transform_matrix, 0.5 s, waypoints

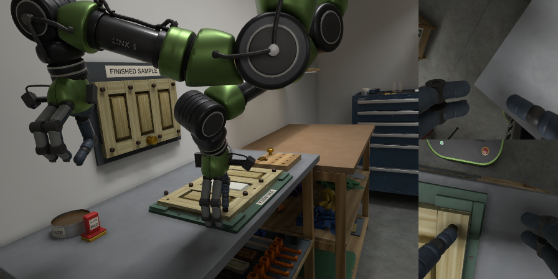R 327 193 44, 2 -1 -100, -26 96 -2, 73, tips 0 -45 146, 12 45 147, -12 45 147. L 451 438 213, -18 33 -93, 44 -81 -38, 36, tips 0 27 129, 12 -26 130, -12 -26 131. Base. Camera 3 678 320, 56 -81 -19, -83 -55 -9
right matrix: -0.965 -0.262 0.018 0.327 -0.263 0.965 -0.011 0.193 -0.014 -0.016 -1.000 0.044; gripper: 0.073; thumb: 0.000 -0.045 0.146; index: 0.012 0.045 0.147; middle: -0.012 0.045 0.147
left matrix: 0.880 0.441 -0.179 0.451 0.476 -0.815 0.332 0.438 0.001 -0.377 -0.926 0.213; gripper: 0.036; thumb: 0.000 0.027 0.129; index: 0.012 -0.026 0.130; middle: -0.012 -0.026 0.131
base: 0.000 0.000 0.000

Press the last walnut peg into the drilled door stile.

right matrix: -0.966 -0.257 -0.006 0.331 -0.258 0.966 0.035 0.177 -0.004 0.036 -0.999 0.061; gripper: 0.066; thumb: 0.000 -0.038 0.146; middle: -0.012 0.045 0.146
left matrix: 0.959 0.254 -0.126 0.465 0.284 -0.857 0.430 0.408 0.001 -0.448 -0.894 0.209
